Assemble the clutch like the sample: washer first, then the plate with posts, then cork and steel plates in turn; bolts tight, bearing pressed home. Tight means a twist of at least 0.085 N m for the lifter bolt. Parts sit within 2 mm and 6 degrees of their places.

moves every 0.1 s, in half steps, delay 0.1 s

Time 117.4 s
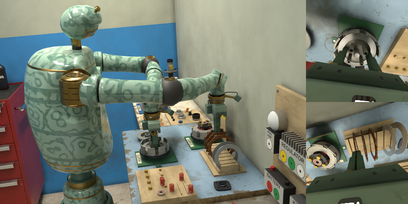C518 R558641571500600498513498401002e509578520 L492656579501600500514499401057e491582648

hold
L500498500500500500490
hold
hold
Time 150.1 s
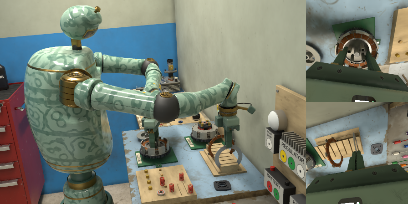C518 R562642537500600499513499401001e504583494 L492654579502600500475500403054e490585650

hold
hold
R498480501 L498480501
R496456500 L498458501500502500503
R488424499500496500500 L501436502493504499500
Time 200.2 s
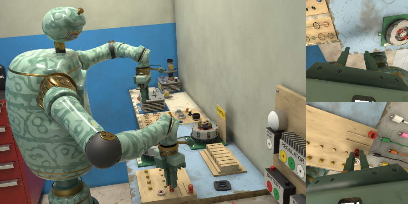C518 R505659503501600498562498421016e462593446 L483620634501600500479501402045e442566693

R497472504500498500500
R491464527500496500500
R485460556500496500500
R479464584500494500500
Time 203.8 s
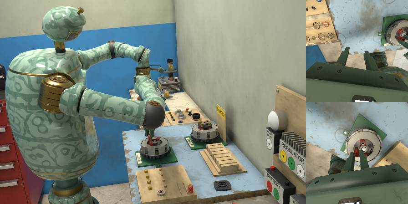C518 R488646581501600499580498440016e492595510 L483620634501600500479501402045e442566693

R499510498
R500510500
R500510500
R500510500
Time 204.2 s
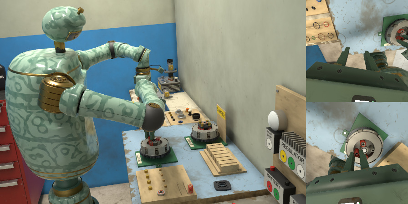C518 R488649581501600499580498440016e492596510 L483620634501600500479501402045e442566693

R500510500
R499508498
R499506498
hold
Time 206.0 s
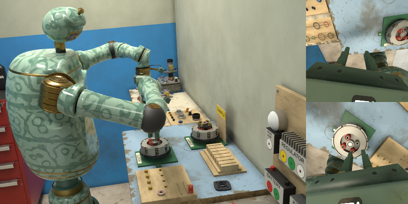C518 R493643567501600499578499437027e492593495 L483620634501600500479500402045e442566693

R546510390497510499500e468502402
R546510393498510501500e463500407
R546512393500510500500e458502414
R546514390499510498500
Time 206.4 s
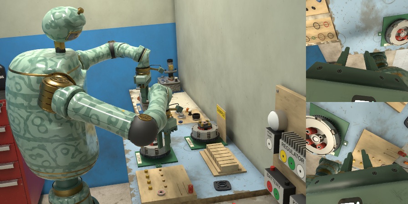C518 R501645546501600499573498432027e485593473 L483620634501600500479500402045e442566693

R546516390497510499500
R546516393497512499500
R545514396499510498500
R542516399499510498500
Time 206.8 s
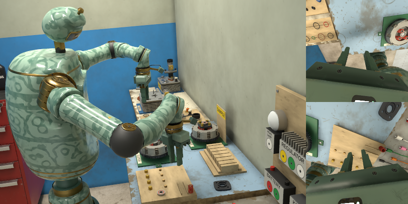C518 R512648519501600498566498425027e474593458 L483620634501600500479501402045e442566693

R533514422499508498500
R522512445500506500500
R514512469
R507508483
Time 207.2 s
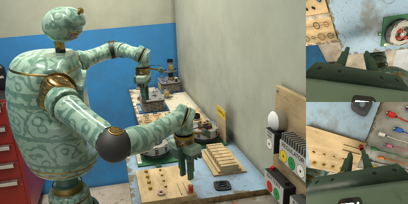C518 R519652501501600499562499421027e468592451 L483620634501600500479501402045e442566693

R503504492
hold
hold
hold
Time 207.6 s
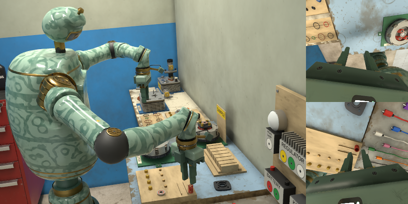C518 R520653499501600498562498421027e467592450 L483620634501600500479501402045e442566693

hold
R504502503
R507506505
R504518505
R500528500
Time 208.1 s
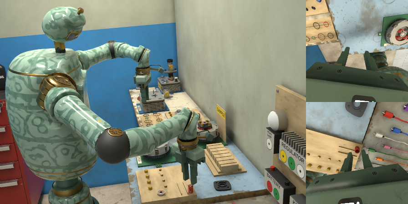C518 R521654499501600499562498421027e468593451 L483620634501600500479501402045e442566693

R499526498499500498500
R500516500
R498508501
hold
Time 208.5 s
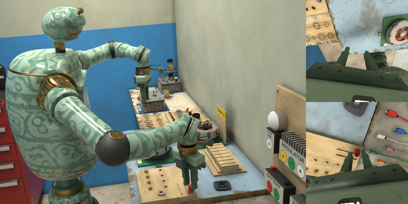C518 R521659499501600498561498421027e468595452 L483620634501600500479501402045e442566693

hold
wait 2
R499498498
R501498497501500502485
hold
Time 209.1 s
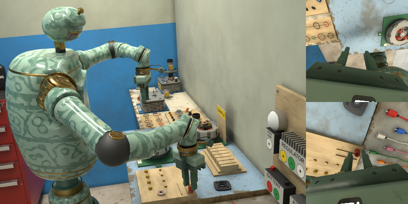C518 R521659499501600498561498421027e467595452 L483620634501600500479501402045e442566693

hold
R498498501
R498496501
R498486501500500500495
R497474504
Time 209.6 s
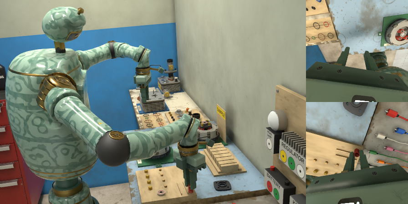C518 R521659499501600499562498421016e468595452 L483620634501600500479501402045e442566693

R490464525500498500500
R480460554500494500500
R471464581500492500500
R466468595500492500500
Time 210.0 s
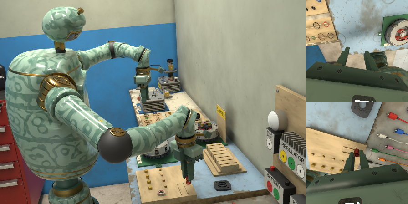C518 R520653503501600499562498422016e470593453 L483620634501600500479501402045e442566693

R463470603500490500500
R462476603501488502500
R463478605501488502500
R463480603501490502500e543502575
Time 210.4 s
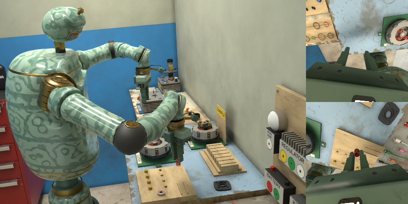C518 R512646527501600498569498428016e479592463 L483620634501600501479501402045e442566693

R462480603501490502500e540500581
R462482603500490500500e538496586
R463482605500490500500
R463484603501490502500
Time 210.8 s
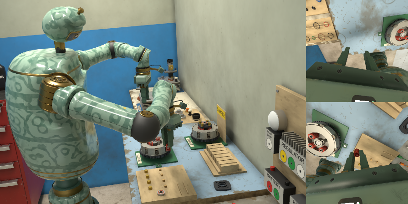C518 R505642550501600498574498433016e489591481 L483620634501600501479501402045e442566693

R469488587503490501500
R474494569502492499500
R481498547
R488504530500498500500e499512530
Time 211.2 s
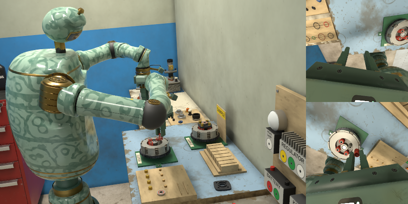C518 R499640570501600498579498439016e494589499 L483620634501600500479501402045e442566693

R494510514e495518513
R499512503e496512502
R500508500
hold
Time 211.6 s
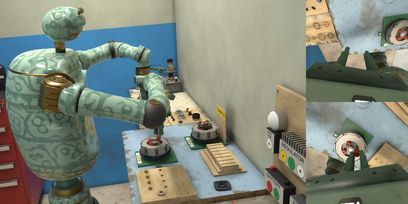C518 R497641574501600498579498439016e493591503 L483620634501600500479501402045e442566693

hold
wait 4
R497500499
R497504499503498501500
R497508499
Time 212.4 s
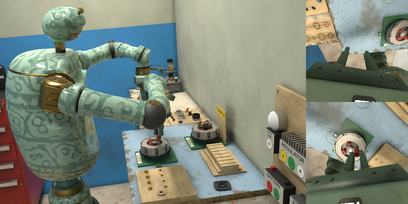C518 R497642574501600498579498439016e493592503 L483620634501600500479501402045e442566693

R499508498
R499508498
R500510500
R500510500
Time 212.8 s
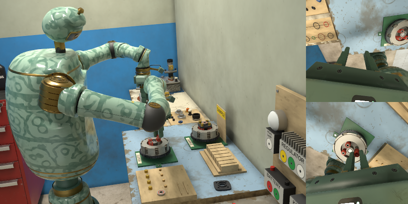C518 R497644574501600499580499440016e493594502 L483620634501600500479501402045e442566693

R497510499
R497510499
R500510500
R500510500
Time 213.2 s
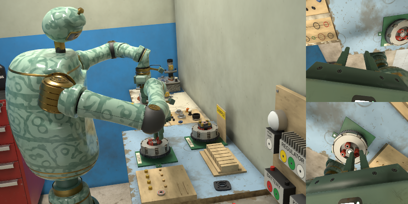C518 R497646574501600499580499440016e492595502 L483620634501600500479501402045e442566693

R500508500
R500508500
R497510499
R497510499
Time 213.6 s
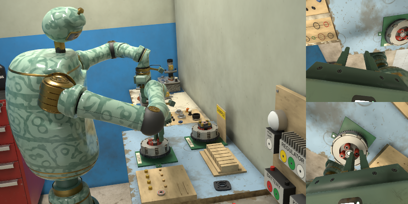C518 R497648574501600499580499440016e492597502 L483620634501600500479501402045e442566693

R500508500
R500504500
hold
R500500500500500500510
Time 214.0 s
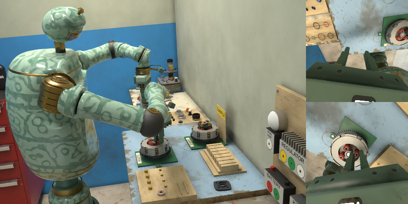C518 R497650574501600499580499440016e491598502 L483620634501600500479501402045e442566693

R500500500500500500507
hold
hold
hold
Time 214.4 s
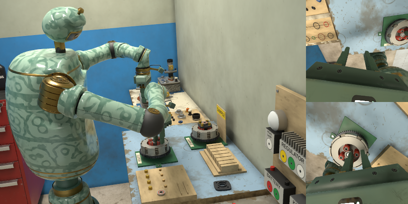C518 R497651574501600499580499440023e491598502 L483620634501600500479501402045e442566693

hold
R499484498
R501472497
R510468488500504500500
R523474473500510500500
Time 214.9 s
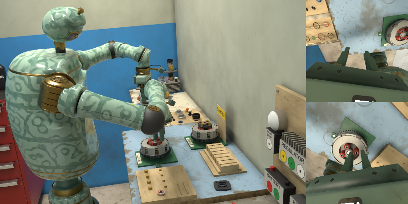C518 R497647573501600499580499440023e492596502 L483620634501600500479501402045e442566693

R545488451500520500500
R564502431500528500540e492502444
R575512421500530500540
R578518417499532498535
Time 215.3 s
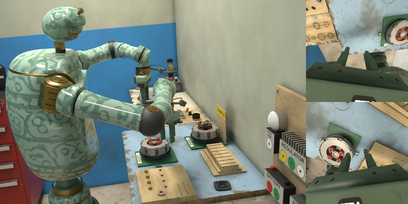C518 R508645561500600499569499427056e492593493 L483620634501600500479501402045e442566693

R577520420499532498500
R577522420499532498500
R576524418500532500500
R574526419500532500500
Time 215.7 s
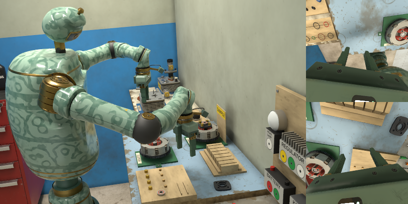C518 R524650543500600499549499413076e488594482 L483620634501600500479501402045e442566693

R575526421499532498500
R575528421499532498500
R572528424499530498500
R566526430499526498500
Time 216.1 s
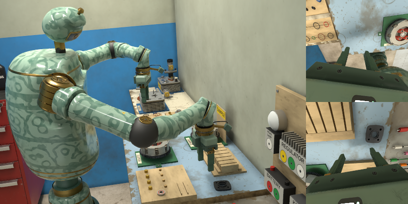C518 R540656525500600499527499404076e486596478 L483620634501600500479501402045e442566693

R551522446501520497500
R534518465501516497500
R522514480499510498500
R511508490
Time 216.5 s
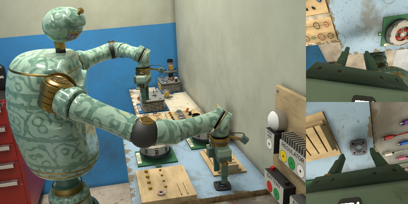C518 R550660514500600499513499401076e487597480 L483620634501600500479501402045e442566693

R503504496
hold
hold
hold
hold
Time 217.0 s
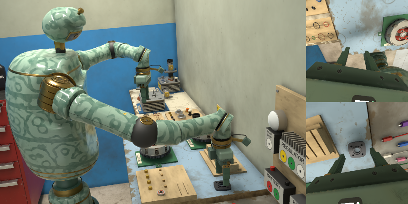C518 R551661513501600499511499401076e487597481 L483620634501600500479501402045e442566693

R500508500
R498520501
R498526501
R499526498
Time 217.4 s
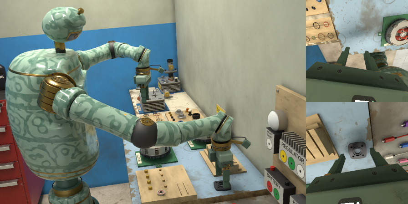C518 R551664513501600499512499401076e487598482 L483620634501600500479501402045e442566693

R499518498
R497512499
hold
hold
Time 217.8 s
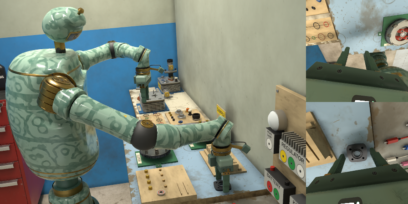C518 R551668513501600499512499401076e486600483 L483620634501600500479501402045e442566693

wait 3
R500500500
R500504500
R500506500
R500504500
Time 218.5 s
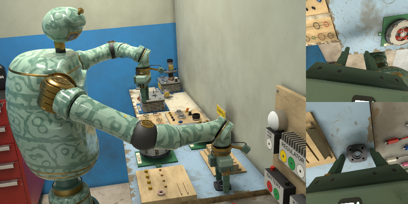C518 R551669513501600499512499401076e486600483 L483620634501600500479501402045e442566693

R500502500
R500504500
R500500500
hold
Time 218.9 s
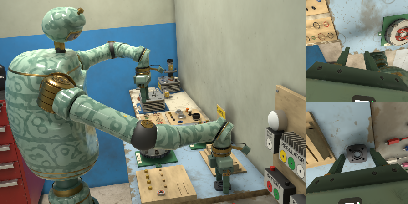C518 R551669513501600499512498401076e486601484 L483620634501600500479501402045e442566693

hold
hold
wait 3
R498498501500498500474
hold
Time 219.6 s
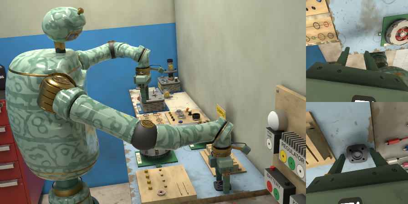C518 R551669513501600499512498401075e486601484 L483620634501600500479501402045e442566693

R499498498
hold
R500496500
R498482501
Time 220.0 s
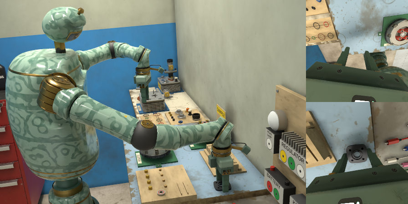C518 R551669513501600499512498401059e486600483 L483620634501600500479501402045e442566693

R498464501
R495456504
R487454511
R468454534
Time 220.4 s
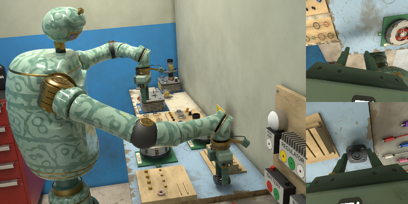C518 R551663513501600499512499401060e486598481 L483620634501600500479501402045e442566693

R442458560500498500500
R427466574501496502500
R419470580501496502500
R418474583501496502500
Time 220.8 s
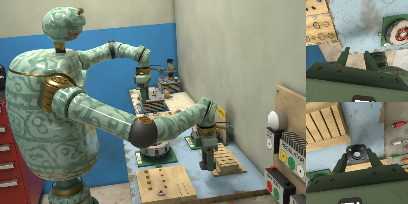C518 R538654527501600499514498401060e486596477 L483620634501600500479501402045e442566693

R418476583501496502500
R416478583501496502500
R417480585501496502500
R415482586499496503500
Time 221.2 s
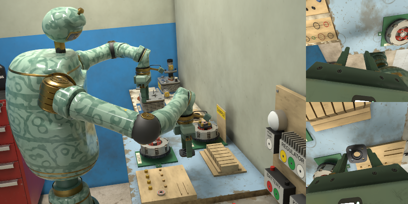C518 R521649545502600499517498401060e488594480 L483620634501600500479501402045e442566693

R417482585499496503500
R417482585501496502500
R418482583501496502500
R426488572501496502500
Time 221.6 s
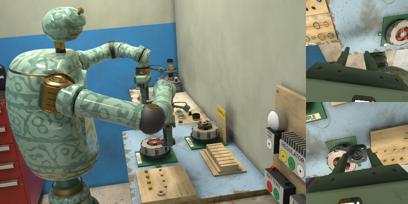C518 R504645564501600498520498402060e492591492 L483620634501600500479501402045e442566693

R440492559
R458498541501498502500e500506540
R475502526
R488508512502498499500
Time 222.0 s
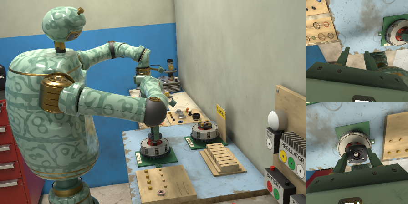C518 R493644576500600498522498402060e494590504 L483620634501600500479501402045e442566693

R495512504
R498508501
hold
hold
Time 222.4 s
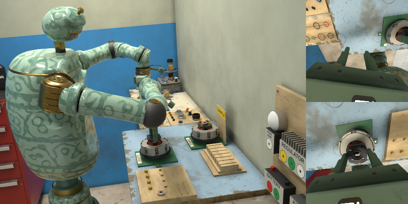C518 R492646577501600499522499403060e493592506 L483620634501600500479501402045e442566693

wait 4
R502506499500500500509
R503512501
R503512501
R500508500
R498504501
